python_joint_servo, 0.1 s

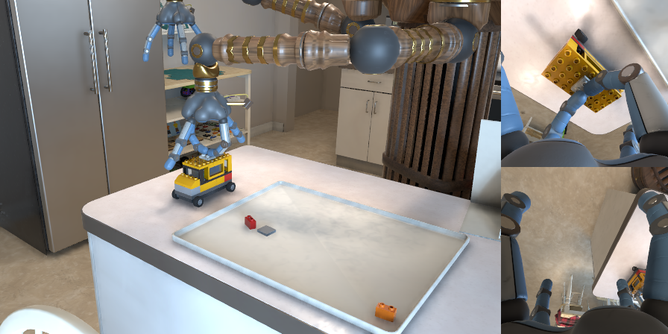R joints 50 107 -84 82 106 -98 -56, 751 -351 1233, 0 0 -100, 0 100 0, 195, tips 0 -110 179, 109 0 179, 0 109 179, -109 0 179. L joints 30 92 -93 80 92 -87 -10, 792 143 1024, 0 0 -100, -50 87 0, 2, tips 0 12 159, 144 0 160, 0 -10 157, -140 0 163. Torso joints 342. Base. Camera 1128 1309 1439, -35 -87 -35, -93 37 1
right.servo_j([0.881, 1.859, -1.463, 1.439, 1.843, -1.709, -0.978])
right.gripper.move(0.195)
right.move_thumb(0.000, -0.110, 0.179)
right.move_index(0.109, 0.000, 0.179)
right.move_middle(0.000, 0.109, 0.179)
right.move_ring(-0.109, 0.000, 0.179)
left.servo_j([0.531, 1.598, -1.625, 1.402, 1.600, -1.518, -0.176])
left.gripper.move(0.002)
left.move_thumb(0.000, 0.012, 0.159)
left.move_index(0.144, 0.000, 0.160)
left.move_middle(0.000, -0.010, 0.157)
left.move_ring(-0.140, 0.000, 0.163)
torso.move(0.342)
base.move(0.000, 0.000, 0.000)

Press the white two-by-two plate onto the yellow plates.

right.servo_j([0.878, 1.859, -1.465, 1.434, 1.842, -1.709, -0.980])
left.servo_j([0.528, 1.587, -1.632, 1.396, 1.591, -1.512, -0.178])
left.gripper.move(0.016)
left.move_thumb(0.000, 0.018, 0.164)
left.move_index(0.145, 0.000, 0.158)
left.move_middle(0.000, -0.017, 0.163)
left.move_ring(-0.143, 0.000, 0.160)
